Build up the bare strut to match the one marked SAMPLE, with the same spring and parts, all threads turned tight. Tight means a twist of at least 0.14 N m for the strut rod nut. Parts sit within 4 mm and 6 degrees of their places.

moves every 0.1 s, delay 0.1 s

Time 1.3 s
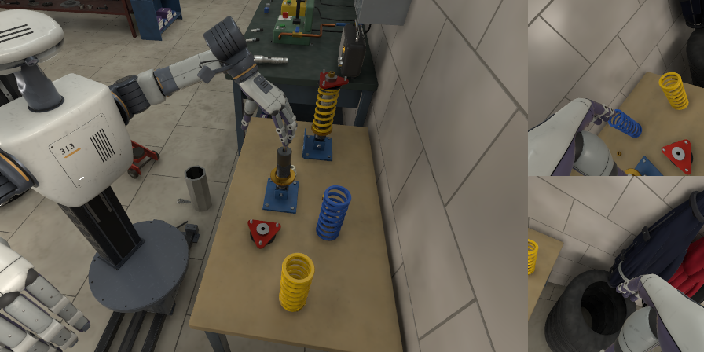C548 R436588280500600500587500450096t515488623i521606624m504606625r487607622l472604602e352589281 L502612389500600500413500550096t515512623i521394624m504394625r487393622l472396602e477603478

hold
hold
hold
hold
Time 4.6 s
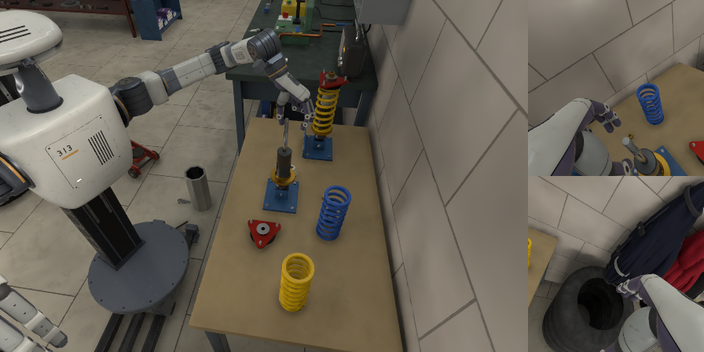C548 R434588279500600500586500449096t515488623i521606624m504606625r487607622l472604602e347589280 L524632429494597478404500527048t515483624i523419625m506420625r490460565l479461559e462620510

L509549538492491501500m500499500
L507553534492491501500
L505554530492491501500l500500499
L504556526492490501500
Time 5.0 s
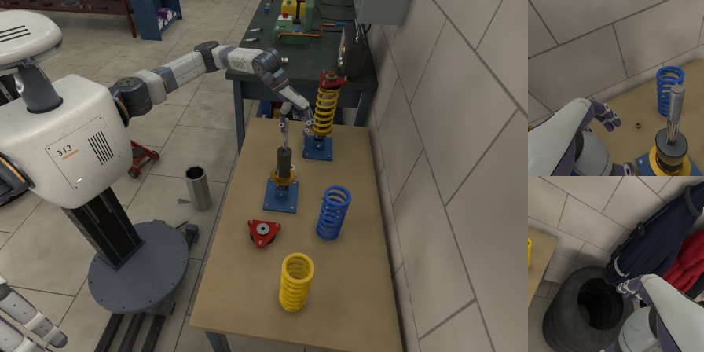C548 R434588279500600500586500449096t515488623i521606624m504606625r487607622l472604602e347589280 L527651443495594467401500515055t515488624i524418626m507418625r490460566l479461560e449624522

L503559523492490501500
L501559517492490500500
L500557513492491500500
L499548508493493500500
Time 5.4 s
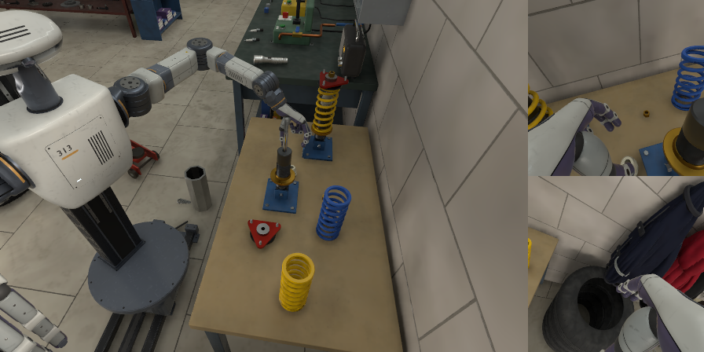C548 R434588279500600500586500449096t515488623i521606624m504606625r487607622l472604602e347589280 L529673452499590457400500502055t515488624i524418626m507418625r490460566l478461559e441624527

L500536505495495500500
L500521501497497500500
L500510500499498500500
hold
